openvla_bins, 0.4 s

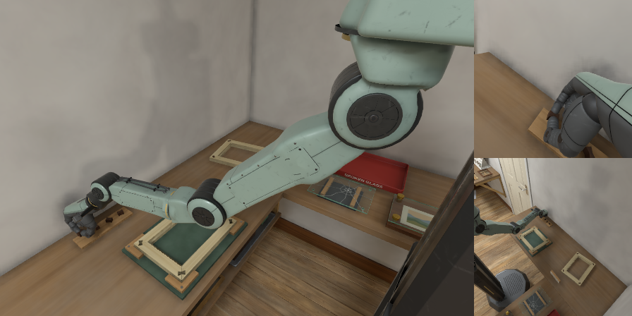R -532 261 868, -14 89 43, -90 -29 31, 0, tips 22 42 128, 25 67 130, 8 52 84, -13 49 74. Base. Camera 720, 1 -84 -54

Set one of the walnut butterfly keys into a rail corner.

129 108 116 128 128 128 0 129 127 129 129 129 129 128 128 126 128 129 126 128 128 128
